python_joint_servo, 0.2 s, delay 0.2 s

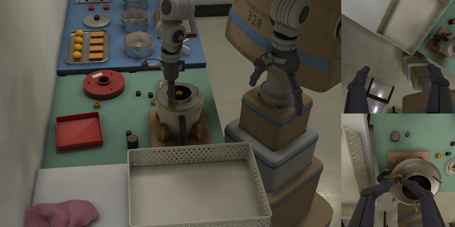R joints 113 8 -116 97 -64 18 -55, 386 -119 190, 0 0 -100, -60 -80 0, 12, tips 0 -15 146, 0 14 147. L joints 149 27 -119 114 -70 46 -98, 332 223 381, 0 0 -100, 0 -100 0, 126, tips 0 75 146, 0 -74 147. Torso joints 480. Base. Camera 1102 774 1103, -47 -59 -65, -78 63 0
right.servo_j([1.965, 0.142, -2.031, 1.701, -1.124, 0.307, -0.958])
right.gripper.move(0.012)
right.move_thumb(0.000, -0.015, 0.146)
right.move_index(0.000, 0.014, 0.147)
left.servo_j([2.599, 0.468, -2.080, 1.986, -1.222, 0.797, -1.713])
left.gripper.move(0.126)
left.move_thumb(0.000, 0.075, 0.146)
left.move_index(0.000, -0.074, 0.147)
torso.move(0.480)
base.move(0.000, 0.000, 0.000)

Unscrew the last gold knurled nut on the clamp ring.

right.servo_j([1.930, 0.155, -1.973, 1.696, -1.186, 0.283, -0.607])
right.move_index(0.000, 0.013, 0.146)
